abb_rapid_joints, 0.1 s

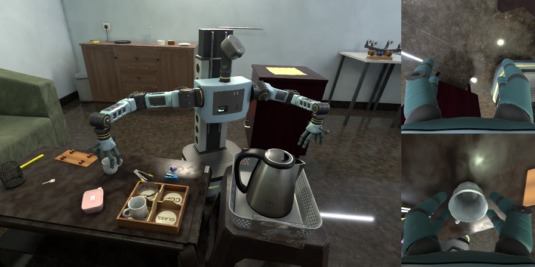R joints 103 122 -97 88 -97 94 -70, 186 -674 483, -1 1 -100, -81 -59 0, 72, tips 19 -44 131, 19 44 131, -19 44 131, -19 -43 131. L joints -28 71 32 116 76 -99 106, 353 445 464, 0 0 -100, 0 -100 0, 112, tips 19 66 131, 19 -66 131, -19 -66 131, -19 66 131. Torso joints 232. Base. Camera 1157 -583 1117, -82 33 -47, 36 93 2
T_ROB_R: MoveAbsJ [102.7,122.4,-97.2,88.3,-96.9,94.0,-70.1], vmax, fine, tool0;
T_ROB_R: g_MoveTo 71.6;
T_ROB_R: Set_thumb [19.0,-43.6,130.6];
T_ROB_R: Set_index [18.6,44.2,131.1];
T_ROB_R: Set_middle [-18.6,43.6,130.8];
T_ROB_R: Set_ring [-18.6,-43.4,131.0];
T_ROB_L: MoveAbsJ [-28.1,71.0,31.6,116.4,75.8,-99.3,105.6], vmax, fine, tool0;
T_ROB_L: g_MoveTo 111.7;
T_ROB_L: Set_thumb [18.6,66.1,131.0];
T_ROB_L: Set_index [18.6,-66.1,131.0];
T_ROB_L: Set_middle [-18.6,-66.1,131.0];
T_ROB_L: Set_ring [-18.6,66.1,131.0];
Set_torso [231.9];
Set_base [0.0,0.0,0.0];

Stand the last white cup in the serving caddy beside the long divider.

T_ROB_R: MoveAbsJ [102.6,122.4,-98.0,88.3,-96.9,93.0,-70.2], vmax, fine, tool0;
T_ROB_R: g_MoveTo 71.2;
T_ROB_R: Set_thumb [19.0,-43.4,130.6];
T_ROB_R: Set_index [18.6,44.7,131.1];
T_ROB_R: Set_middle [-18.6,43.4,130.9];
T_ROB_R: Set_ring [-18.6,-43.7,131.0];
Set_base [0.0,-0.2,0.0];
